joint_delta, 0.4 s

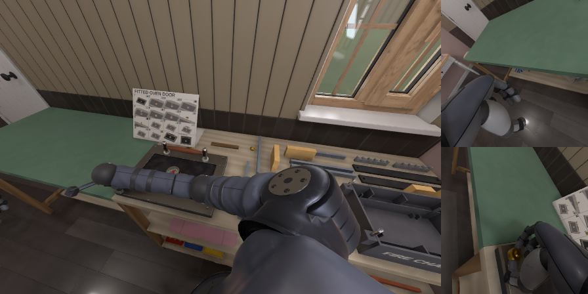R joints 46 5 -42 71 4 -81 51, 667 -69 26, -1 0 -100, 97 -24 0, 11, tips 18 29 106, 18 64 107, 6 45 63, -10 43 55, -22 42 51. L joints 74 29 -63 61 59 -64 16, 738 209 154, 0 0 -100, -97 22 0, 29, tips 15 -24 125, 24 -69 125, 6 -69 126, -10 -40 66, -21 -39 60. Torso joints 657. Base. Head -51 42. Camera 103 -65 595, 47 -57 -67, -77 -63 0

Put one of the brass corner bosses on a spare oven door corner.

R500500500499500501500503t500497500i500503500m500499501r500500500l500500500 L500500500499500500500501t500500500m500500500r500501499l500500500
